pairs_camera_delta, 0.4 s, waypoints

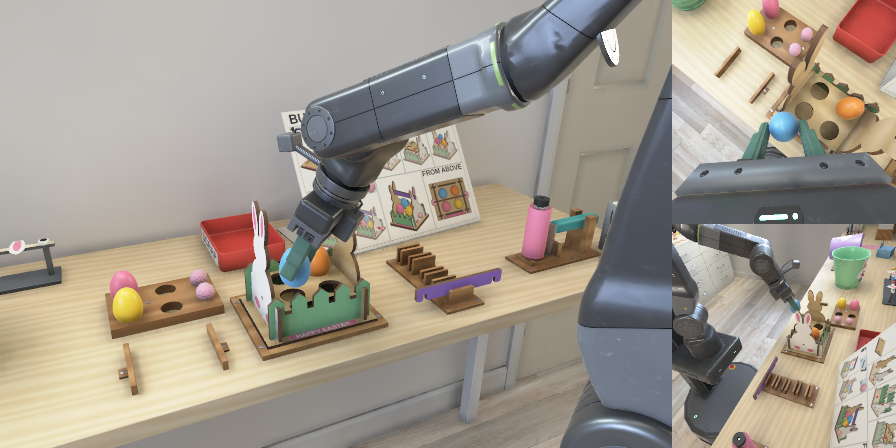R -52 53 748, -42 75 51, 38 -36 85, 42. Base. Camera 1269, 1 -92 -40

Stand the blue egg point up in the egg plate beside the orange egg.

position x=-15 y=-5 z=+65 rotation rx=-0.2 ry=+0.0 rz=-0.6 grip=-5 | base forward=+0 left=+0 turn_left=+0.0
